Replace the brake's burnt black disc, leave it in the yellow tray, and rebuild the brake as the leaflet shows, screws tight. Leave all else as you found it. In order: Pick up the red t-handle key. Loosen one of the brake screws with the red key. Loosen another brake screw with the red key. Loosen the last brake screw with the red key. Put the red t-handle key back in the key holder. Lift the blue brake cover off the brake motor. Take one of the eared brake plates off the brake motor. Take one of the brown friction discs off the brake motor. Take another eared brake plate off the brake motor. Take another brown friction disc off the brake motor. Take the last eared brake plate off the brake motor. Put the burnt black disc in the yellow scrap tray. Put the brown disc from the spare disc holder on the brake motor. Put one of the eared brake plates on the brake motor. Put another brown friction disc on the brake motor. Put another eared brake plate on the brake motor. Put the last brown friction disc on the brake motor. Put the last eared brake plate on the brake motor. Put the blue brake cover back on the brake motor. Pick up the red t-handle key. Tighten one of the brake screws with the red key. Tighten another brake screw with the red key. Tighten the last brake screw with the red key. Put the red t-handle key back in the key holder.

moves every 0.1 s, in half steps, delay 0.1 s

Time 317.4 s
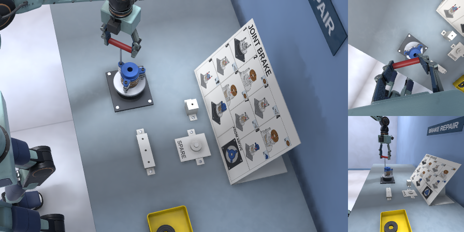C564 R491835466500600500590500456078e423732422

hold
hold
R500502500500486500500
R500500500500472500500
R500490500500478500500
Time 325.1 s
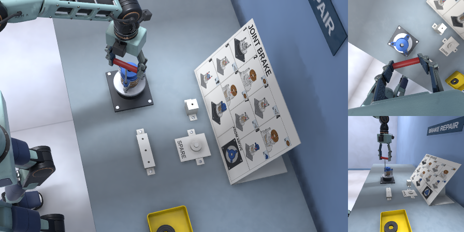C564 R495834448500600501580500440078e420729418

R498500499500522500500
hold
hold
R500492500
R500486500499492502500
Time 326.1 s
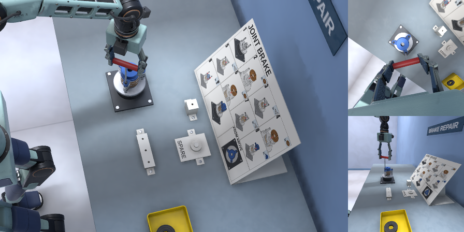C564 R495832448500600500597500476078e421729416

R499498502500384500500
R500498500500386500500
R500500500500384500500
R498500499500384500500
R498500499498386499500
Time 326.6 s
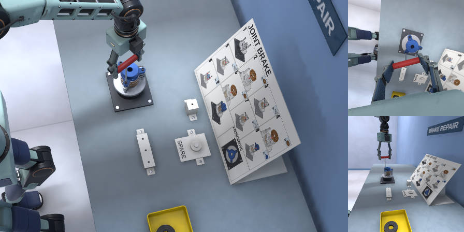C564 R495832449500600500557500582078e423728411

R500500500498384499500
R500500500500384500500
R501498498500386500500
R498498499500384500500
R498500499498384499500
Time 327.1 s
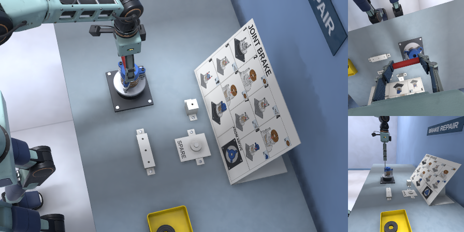C564 R495832448500600500462500593078e424728409

R501500498498386499500e501500498
R500500500500384500500
R500500500500382500500
R501500498498384499500
R501500498498386499500
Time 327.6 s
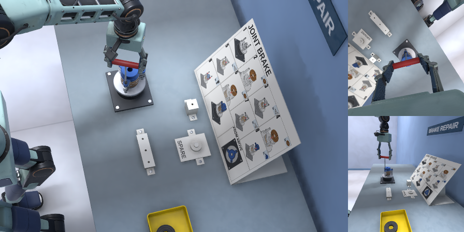C564 R494832448500600500400500497078e426728406

R500500500500384500500
R502500501500382500500
R503500499501384498500
R501500498501394498500
R500498500500432500500
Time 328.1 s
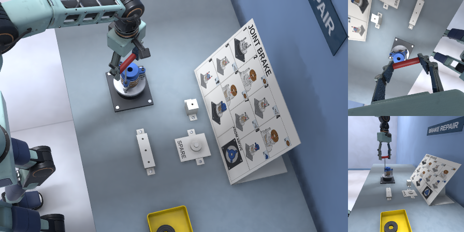C564 R495832448500600500457500410078e427728403

hold
R500500500500496500500
hold
hold
hold
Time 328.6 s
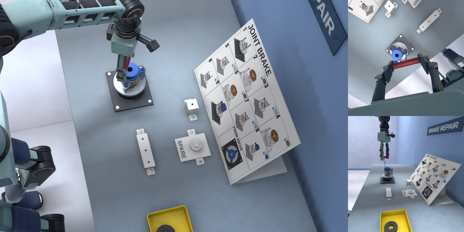C564 R495832448500600500476500403078e428728403

R503502499
hold
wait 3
R500502500
R500508500
R500512500
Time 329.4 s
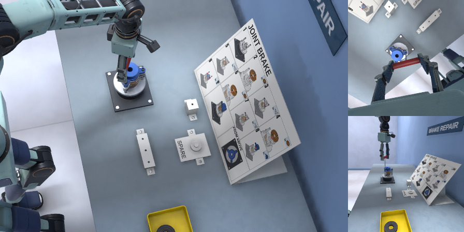C564 R495832448500600500476500403078e428728403

hold
R500502500
hold
hold
R500500500500548500500
R500500500500598500500
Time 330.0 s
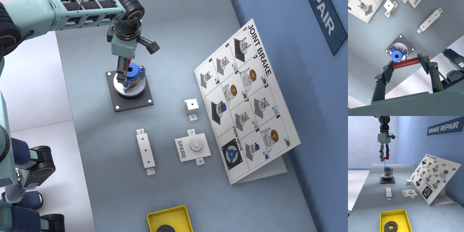C564 R495834448500600500476500403078e428728403

R500500500500616500500
R500500500500620500500
R500500500500616500500
R499500502500616500500
R499500502500616500500
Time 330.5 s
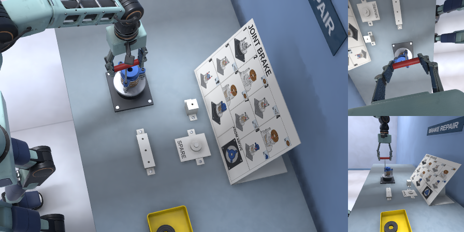C564 R495834448500600500404500472078e427728406

R499500502502618501500
R500500500502618501500e490500516
R500500500502618501500
R499500502500618500500
R499500502500616500500
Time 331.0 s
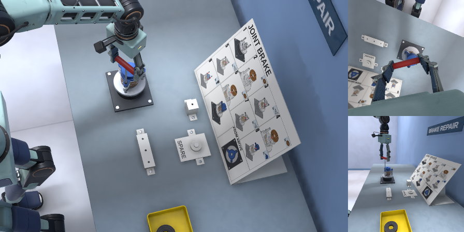C564 R495834448500600500441500581078e424728410

R502500501502618501500
R502500501502618501500
R502500501503618499500
R500500500501618498500
R500500500501618498500
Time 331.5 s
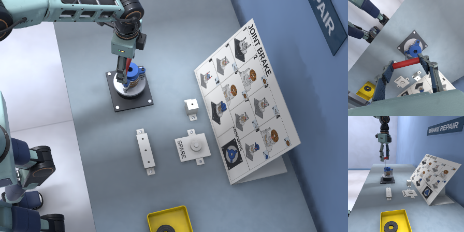C564 R495834448500600500546500589078e423729413

R502500501502618501500
R502500501502618501500
R502500501500618500500
R500500500501618498500
R501500498501620498500e486502521
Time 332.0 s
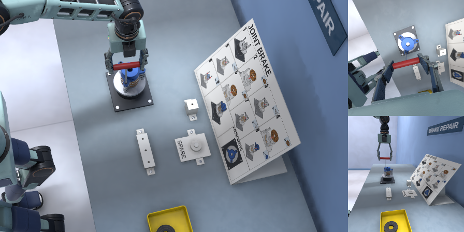C564 R495834448500600500600500498078e421729416

R501500498503620499500
R500500500500610500500
R500500500500566500500
hold
hold
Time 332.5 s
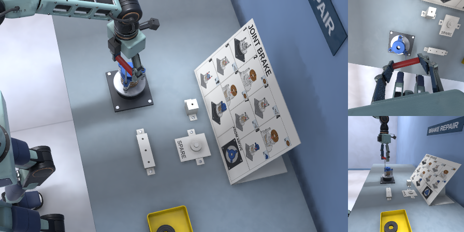C564 R495834448500600500562500422078e419730420

R500500500498500499500
hold
hold
R501492498
R501486498500492500500
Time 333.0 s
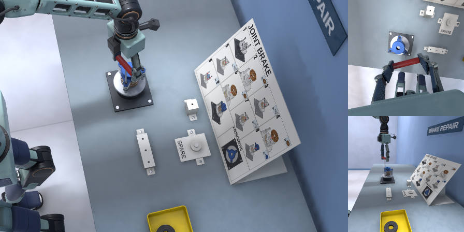C564 R495834448500600500562500422078e419730420

R500486500500452500500
R499496502500408500500
R502500501498388499500
R500500500498388499500
R499500502500384500500
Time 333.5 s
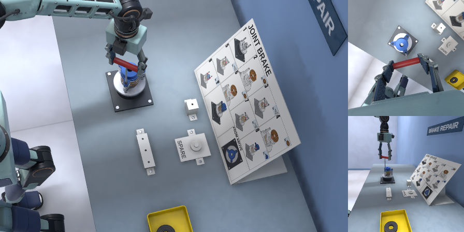C564 R495832448500600500598500480078e420729416

R499500502500386500500
R500500500500384500500
R498500499498386499500
R498500499498382499500
R500498500498382499500
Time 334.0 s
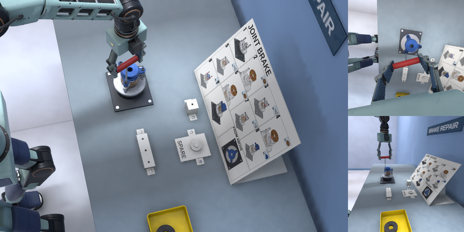C564 R495832448500600500563500578078e422728412

R500498500499386502500
R500500500499384502500
R500500500500384500500
R498500499501386498500
R498500499499386497500
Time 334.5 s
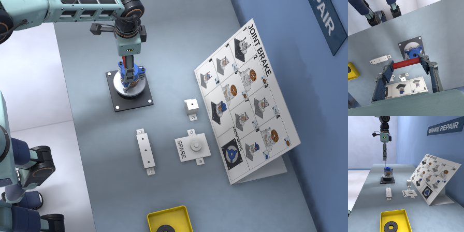C564 R495832448500600500469500595078e424728410

R500500500498384499500e501500496
R501498498498382499500
R501500498498384499500
R501500498500384500500
R500500500500384500500
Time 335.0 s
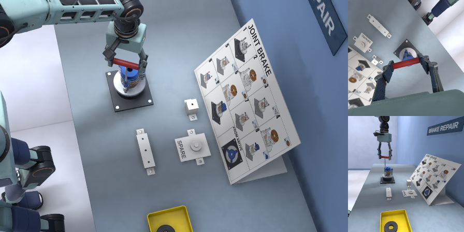C564 R495832448500600500401500516078e425728407

R501500498498384499500
R501498498498384499500
R502498501500384500500
R502500501500392500500
R500504500501434498500
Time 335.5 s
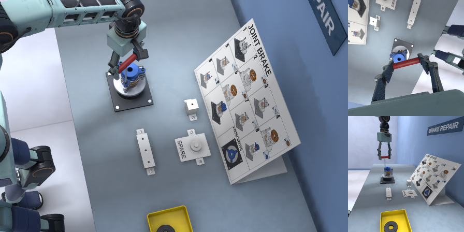C564 R495832448500600500450500413078e428728404

R500506500501476498500
R500508500500496500500
R500510500
R500508500
hold
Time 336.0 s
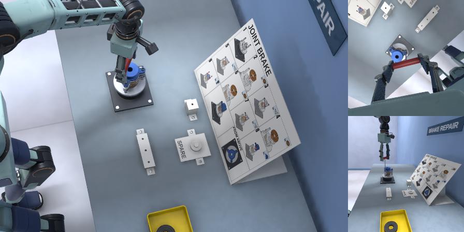C564 R495834448500600500468500405078e428728404

hold
R500500500500548500500
R500500500500598500500
R500502500500614500500
R500502500500616500500
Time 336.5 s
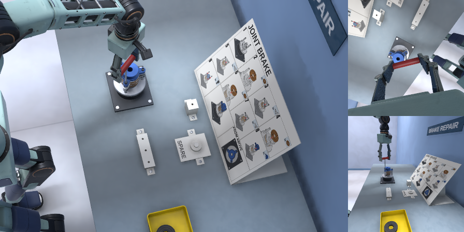C564 R495834448500600500437500422078e428728405

R500502500500616500500e490500516
R499502502500616500500
R499502502500614500500
R500502500502616501500
R500502500502616501500
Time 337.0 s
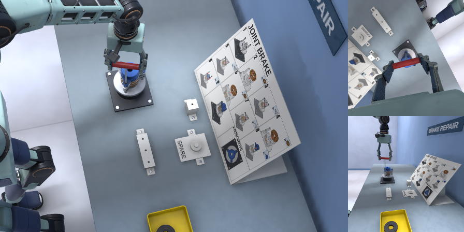C564 R495834448500600499405500531078e425728409

R501502503502618501500
R501502503500614500500
R501502503500616500500
R502502501503618499500
R500502500503616499500
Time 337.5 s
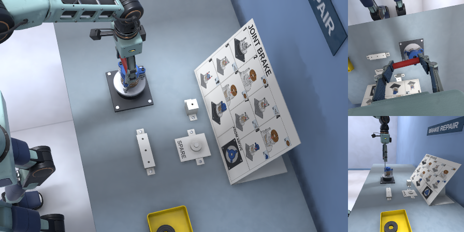C564 R495834448500600499475501597078e424728411

R500502500502618501500
R502502501500616500500
R502502501500614500500e489504519
R500502500500618500500
R500502500501618498500
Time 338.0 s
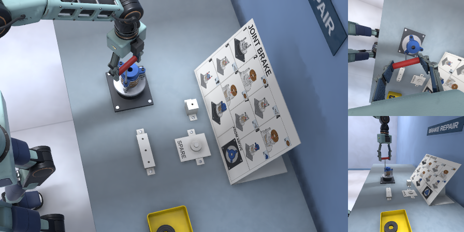C564 R495835448500600500575500566078e422729415

R500502500501616498500
R501502498502616501500
R503502499502616501500
R500502500500618500500
R500502500498606499500
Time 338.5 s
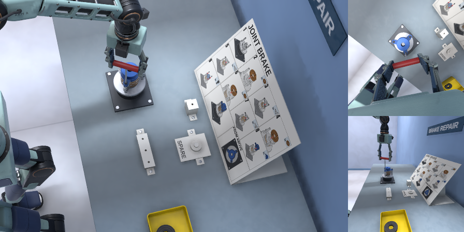C564 R495835448499600501592501461078e420730419

R500502500500566500500
R500502500500524500500
hold
hold
R500494500
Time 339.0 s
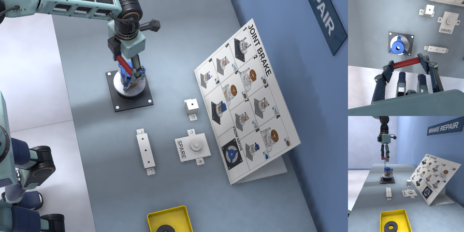C564 R495835448500600500561500421078e419730421

R500488500500490500500
R500486500500450500500
R500494500500408500500
R502500501500388500500
R500500500500384500500
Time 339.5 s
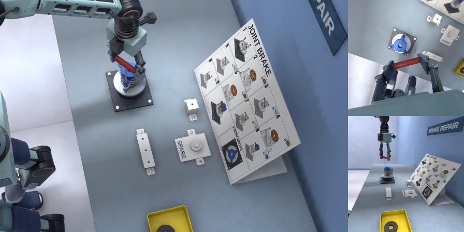C564 R495833448500600500590500457078e420729418

R500498500500386500500
R500498500500388500500
R500500500500384500500
R500500500499384497500
R500500500498384499500e502498494
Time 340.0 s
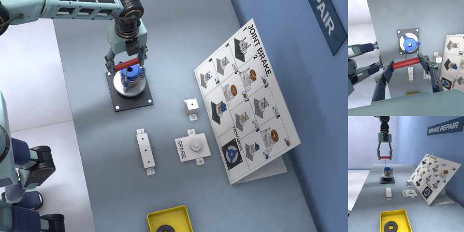C564 R495833448500600500579500561078e422728413

R500500500500384500500
R499500502500384500500
R499500497498386499500
R498500499498384499500
R500500500500382500500
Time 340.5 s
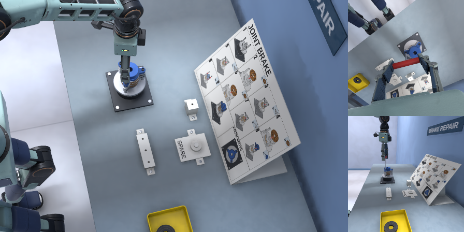C564 R495833448500600500482500598078e424728411

R500498500500384500500
R501498498498384499500
R500498500498384499500
R500500500498382499500
R501500498500384500500
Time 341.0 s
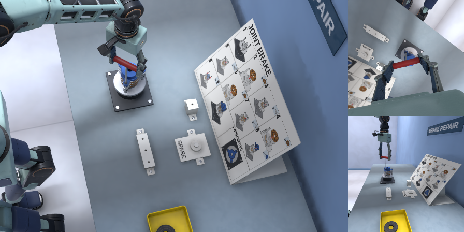C564 R495832448500600500404500527078e425728408

R499500497500386500500
R501498498500384500500
R500500500499384497500e501500496
R500500500501384498500
R500500500500392500500
